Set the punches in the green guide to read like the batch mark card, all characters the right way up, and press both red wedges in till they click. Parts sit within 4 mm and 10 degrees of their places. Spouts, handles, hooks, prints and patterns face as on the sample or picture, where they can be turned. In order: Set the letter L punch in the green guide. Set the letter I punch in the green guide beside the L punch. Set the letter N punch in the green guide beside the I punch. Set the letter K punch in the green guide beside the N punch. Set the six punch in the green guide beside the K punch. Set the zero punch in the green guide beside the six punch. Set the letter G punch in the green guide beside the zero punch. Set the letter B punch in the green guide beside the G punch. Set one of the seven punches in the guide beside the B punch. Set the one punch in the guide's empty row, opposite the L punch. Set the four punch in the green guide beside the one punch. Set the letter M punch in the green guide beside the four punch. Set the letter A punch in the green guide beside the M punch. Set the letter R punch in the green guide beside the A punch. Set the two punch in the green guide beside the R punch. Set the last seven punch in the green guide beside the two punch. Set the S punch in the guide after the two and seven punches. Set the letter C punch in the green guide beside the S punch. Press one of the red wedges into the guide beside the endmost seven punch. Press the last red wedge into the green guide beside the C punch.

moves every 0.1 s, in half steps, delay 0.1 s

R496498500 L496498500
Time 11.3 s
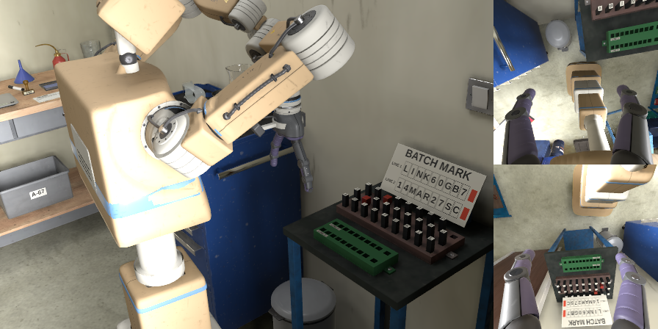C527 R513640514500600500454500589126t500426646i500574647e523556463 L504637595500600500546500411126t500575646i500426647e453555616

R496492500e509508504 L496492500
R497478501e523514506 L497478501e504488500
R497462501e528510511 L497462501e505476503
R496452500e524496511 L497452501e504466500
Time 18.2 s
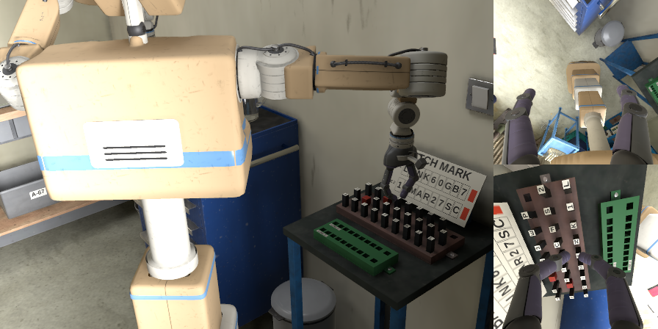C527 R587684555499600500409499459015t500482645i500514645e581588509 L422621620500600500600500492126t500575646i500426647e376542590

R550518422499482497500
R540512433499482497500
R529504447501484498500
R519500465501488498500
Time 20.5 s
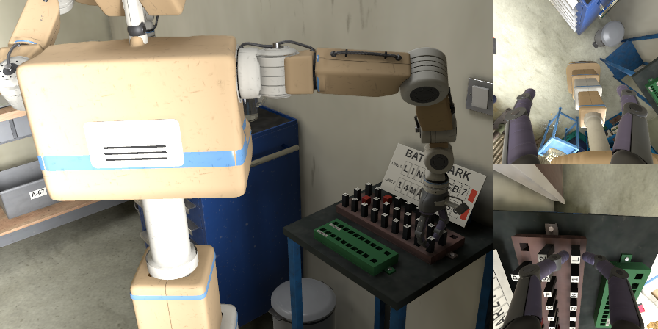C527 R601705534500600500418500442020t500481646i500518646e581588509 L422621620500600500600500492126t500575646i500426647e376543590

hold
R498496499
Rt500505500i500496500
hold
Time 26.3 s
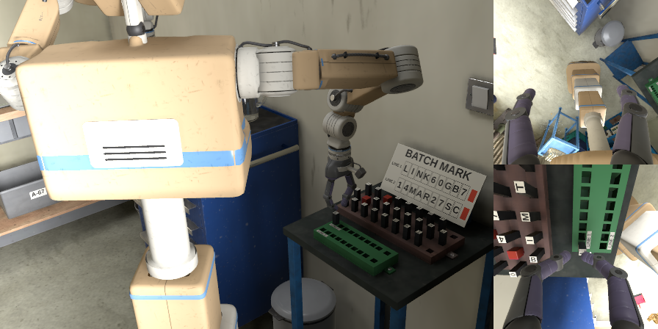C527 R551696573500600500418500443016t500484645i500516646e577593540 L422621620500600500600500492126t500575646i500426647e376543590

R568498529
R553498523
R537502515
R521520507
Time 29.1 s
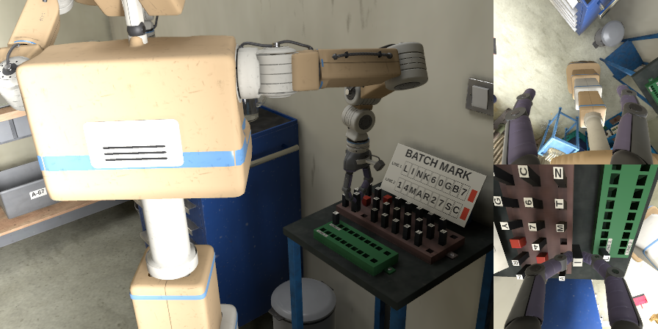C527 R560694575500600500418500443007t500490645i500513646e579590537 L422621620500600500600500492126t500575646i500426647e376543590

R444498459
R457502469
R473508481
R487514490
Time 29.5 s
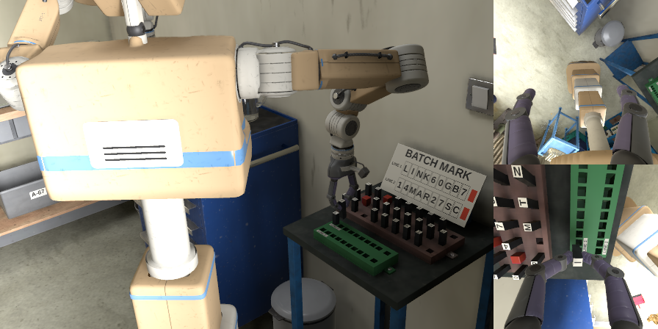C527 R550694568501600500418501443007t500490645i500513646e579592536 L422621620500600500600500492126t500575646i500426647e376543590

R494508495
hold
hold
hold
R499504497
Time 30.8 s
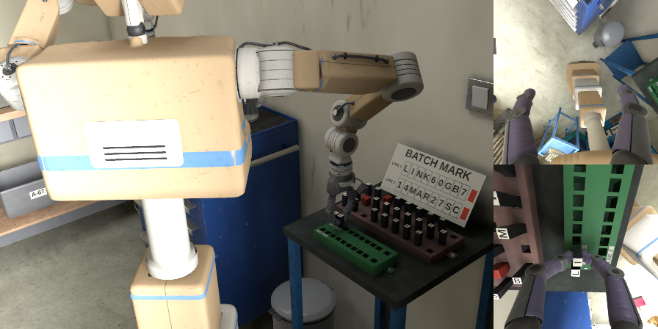C527 R549705567500600500418500443007t500490645i500513646e577597539 L422621620500600500600500492126t500575646i500426647e376543590

hold
R498498499t500517492i500473486
R498500499t500499500i500499500
R498496499t500498500i500502500
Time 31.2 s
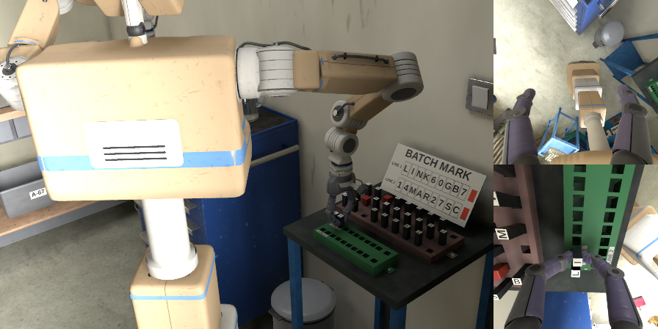C527 R549706567500600500418500443007t500490645i500513646e577597539 L422621620500600500600500492126t500575646i500426647e376543590

R498492499t500496500i500504500
R496478498
R497462497500498500500
R502458496500494500500t500499500i500501500
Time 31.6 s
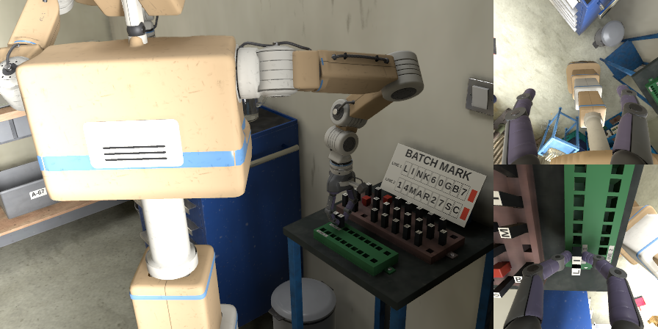C527 R549704567500600500418500443015t500486646i500517647e577596539 L422621620500600500600500492126t500575646i500426647e376543590

R509460495500484500500t500498500i500499500
R519474491499466502500i500499500
R532490488497450503500
R546496486497440503500
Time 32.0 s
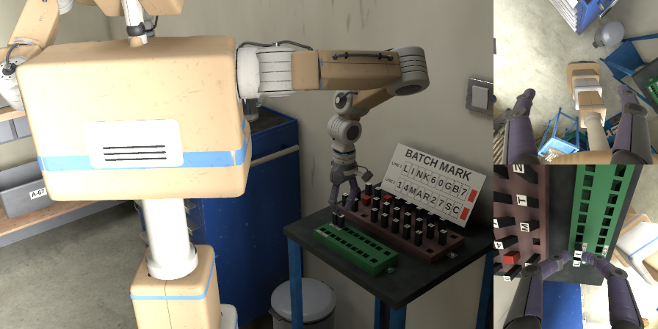C527 R552696566499600500427499432017t500484646i500517647e579592534 L422621620500600500600500492126t500575646i500426647e376543590

R554496483497434501500t500499500
R559496483497432501500
R559498481496430500500
R560498479496430500500
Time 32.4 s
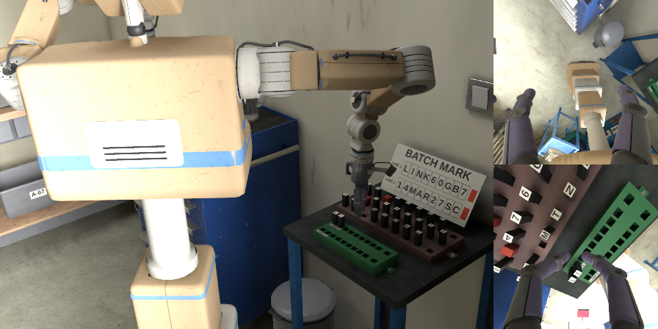C527 R564696563498600496467496406018t500483646i500517647e580590528 L422621620500600500600500492126t500575646i500426647e376543590

R558496480496432500500
R554496483496432498500
R549496485496432498500
R537496486496438498500
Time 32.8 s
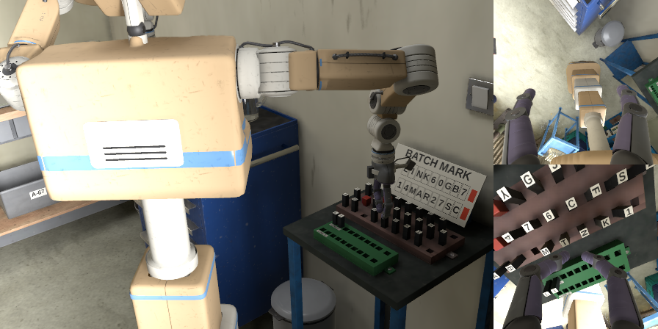C527 R577696559501600493519493402018t500482646i500517647e581589525 L422621620500600500600500492126t500575646i500426647e376543590

R527500490497446497500
R514514493499464497500e501500518
R506528496500482500500e496506522
R501528498e496510522
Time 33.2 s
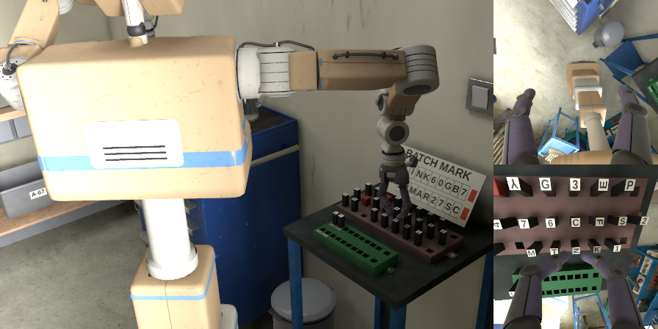C527 R584698557505600492555490417018t500482646i500517647e581589525 L422621620500600500600500492126t500575646i500426647e376543590

R498524495501498498500
hold
R497500497
R496498498500500500500t500500501
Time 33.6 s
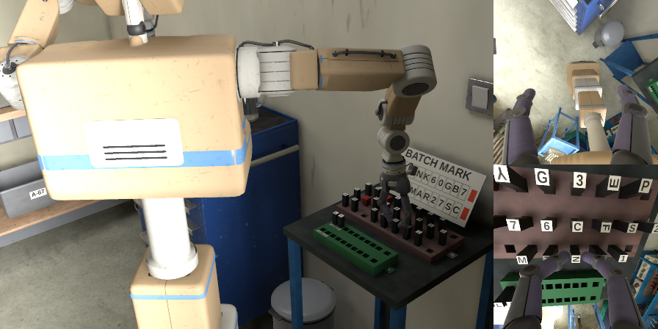C527 R585703557506600492557490419017t500483645i500517647e580591528 L422621620500600500600500492126t500575646i500426647e376542591

Ri500501500
Rt500504501i500495500
Rt500505500
Rt500506500i500495500
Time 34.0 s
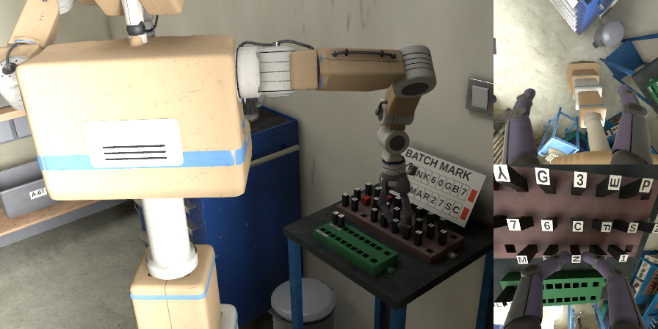C527 R584703557505600492557490419016t500484646i500516647e580591528 L422621620500600500600500492126t500575646i500426647e376542591

Rt500502499i500499499
Rt500514494i500480491
Rt500525485i500464477
R499494497t500533479i500455466
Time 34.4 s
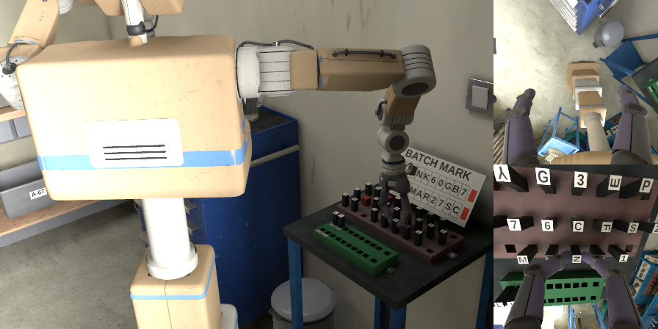C527 R584703557506600492557490419010t500487646i500514646e580591528 L422621620500600500600500492126t500575646i500426647e376542591

R499480497t500532479i500456467
R496460498500502500500t500531480
R496434498500506500500
R495418497500512500500t500530481
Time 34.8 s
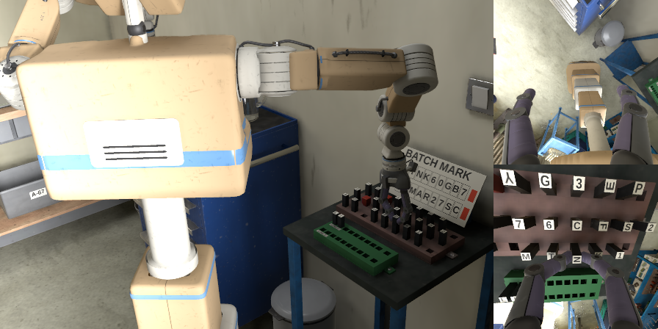C527 R584699557505600492557490418007t500489645i500512646e581589526 L422621620500600500600500492126t500575646i500426647e376542591

R487426500500528500500
R477450502500548500500
R462474507500562500500
R448490507502570501500
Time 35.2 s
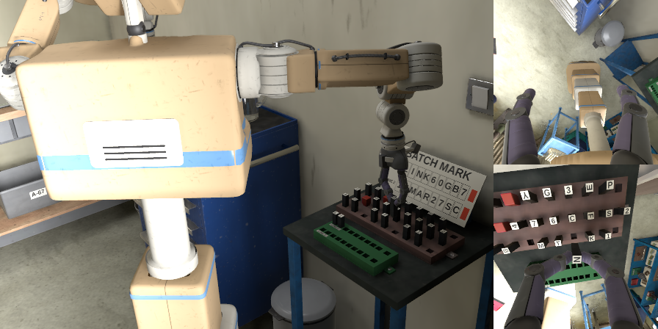C527 R582685558504600492538491408007t500489645i500512646e581586519 L422621620500600500600500492126t500575646i500426647e376542591

R439496507502572501500
R432496508502574501500
R430496507502572501500
R432496508502572501500
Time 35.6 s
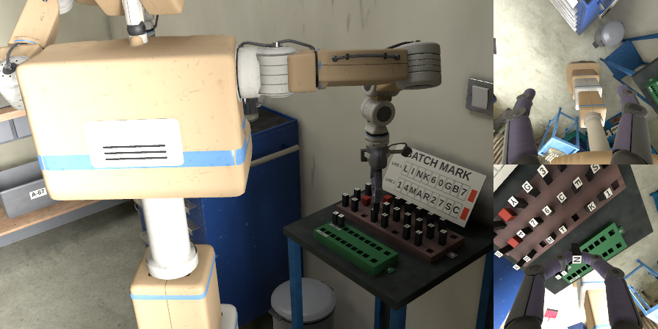C527 R569685560499600492485492401007t500489645i500512646e581586522 L422621620500600500600500492126t500575646i500426647e376542591

R439498509502574501500
R446498506502572501500
R458500505500564500500
R471506502500550500500
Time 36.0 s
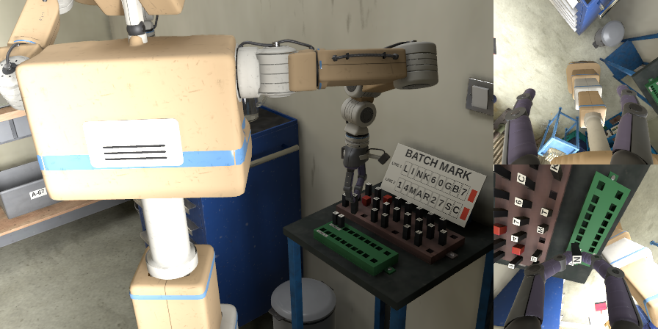C527 R556685562496600495436494423007t500489645i500512646e581587525 L422621620500600500600500492126t500575646i500426647e376542591

R482526501500532500500e499504522
R490542498500514500500
R496538498
R499526497
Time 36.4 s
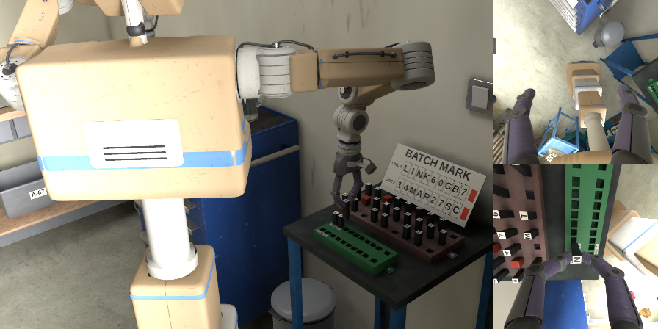C527 R552691563495600496419494442007t500489645i500512646e580589530 L422621620500600500600500492126t500575646i500426647e376543590

R499510497
hold
hold
R498496499
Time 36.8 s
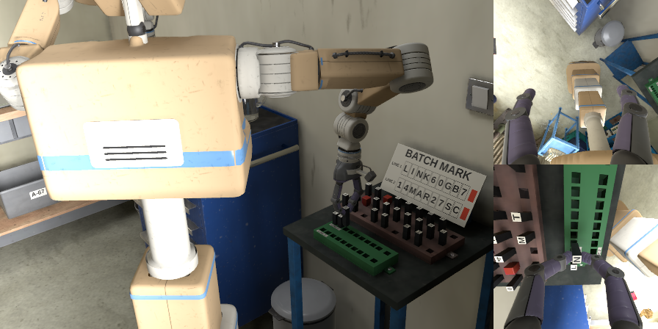C527 R552695563495600496418494442007t500489645i500512646e580590531 L422621620500600500600500492126t500575646i500426647e376543590

R498498499
R498504499
R497512501
R496520500
R497526497
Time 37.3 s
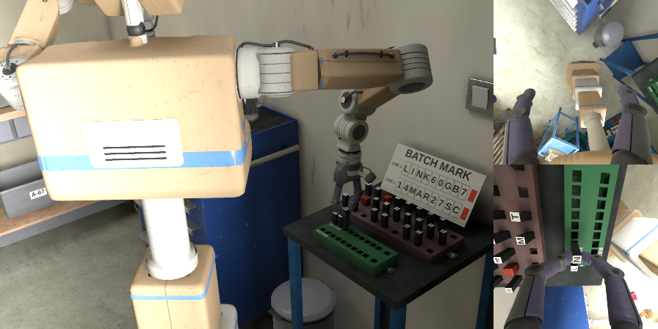C527 R552696563495600496418494442007t500489645i500512646e579591532 L422621620500600500600500492126t500575646i500426647e376543590

R499526497
R499520497
R499510497
hold
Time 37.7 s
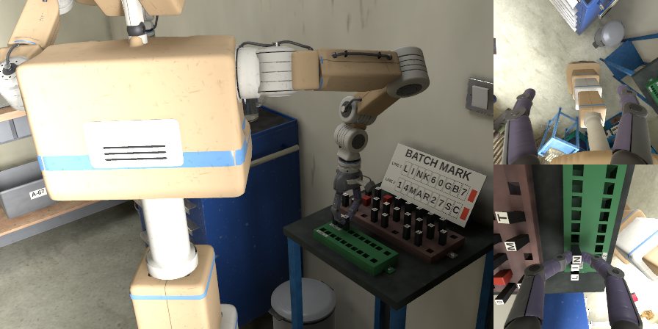C527 R552703563495600496419494442007t500489645i500512646e579593535 L422621620500600500600500492126t500575646i500426647e376543590

hold
hold
R496498498t500516492i500474486
R496500498t500501500i500499500
R498496499t500498500i500502500
